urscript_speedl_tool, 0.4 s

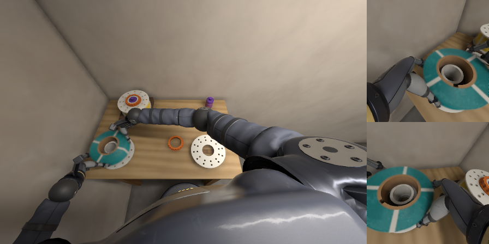R -351 633 308, -21 91 -35, -81 4 59, 96, tips 13 -13 122, 24 109 123, 6 106 125, -10 40 66, -21 39 60. L -434 634 175, 28 84 46, 89 -4 -46, 96, tips 16 16 121, 25 -109 123, 6 -106 125, -10 -40 66, -21 -39 59. Base. Head -20 57. Camera 715, 0 84 54, 100 0 0

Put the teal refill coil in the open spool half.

speedl(in_tool([-0.004, 0.002, 0.011, 0.00, 0.00, 0.00]), a=5) # right
rq_move(16) # right
set_thumb([-0.002, 0.004, 0.002]) # right
set_index([0.000, 0.000, 0.000]) # right
set_middle([0.000, 0.000, 0.000]) # right
set_ring([0.000, 0.000, 0.000]) # right
set_little([0.000, 0.000, 0.000]) # right
speedl(in_tool([-0.005, -0.001, 0.011, 0.00, 0.00, 0.00]), a=5) # left
rq_move(5) # left
set_thumb([0.000, -0.005, 0.000]) # left
set_index([0.000, 0.000, 0.000]) # left
set_middle([0.000, 0.000, 0.000]) # left
set_ring([0.000, 0.000, 0.000]) # left
set_little([0.000, 0.000, 0.000]) # left
set_base([0.000, 0.000, 0.000])
set_head([0.00, 0.00])
